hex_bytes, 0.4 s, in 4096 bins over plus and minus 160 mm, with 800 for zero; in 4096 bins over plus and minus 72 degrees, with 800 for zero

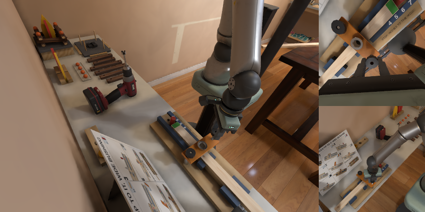R 246 468 339, 0 100 0, 6 0 100, 31. Base. Camera 588, 6 71 70, 100 -8 0

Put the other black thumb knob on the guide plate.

8078018938018007F1CB2800800800
